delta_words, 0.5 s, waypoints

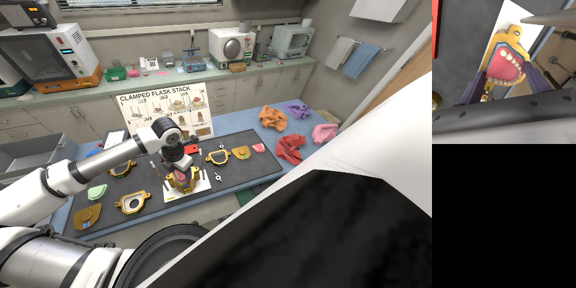R -136 496 286, -1 100 0, 84 1 -54, 68. Base. Camera 610, 0 75 66, 100 0 0

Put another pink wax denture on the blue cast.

R right 0 open 15 B500500500
